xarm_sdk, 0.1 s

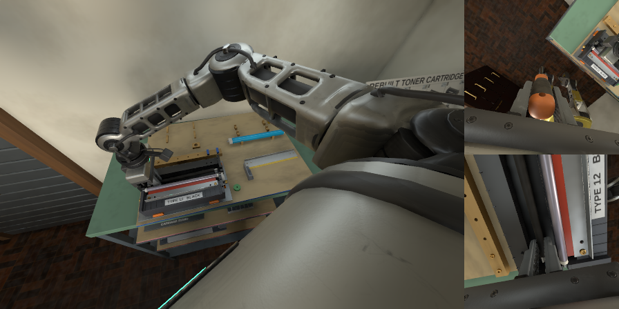R 446 -4 53, -3 -5 -100, -92 40 0, 11. L 336 249 370, 0 0 -100, 0 -100 0, 33. Base. Head -38 51. Camera 100 -46 500, 50 -38 -78, -61 -79 0
right.set_servo_cartesian([445.7, -4.1, 53.2, 179.8, -3.2, -113.6])
right.set_gripper_position(83)
left.set_servo_cartesian([336.4, 249.4, 370.3, -179.8, 0.2, 0.3])
left.set_gripper_position(254)
base.move(0.0, 0.0, 0.0)
head.move(-37.6, 51.2)

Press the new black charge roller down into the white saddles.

right.set_servo_cartesian([446.1, -4.0, 53.9, 179.8, -3.3, -113.6])
right.set_gripper_position(0)
left.set_servo_cartesian([336.4, 249.5, 370.5, -179.8, 0.2, 0.3])
left.set_gripper_position(2)
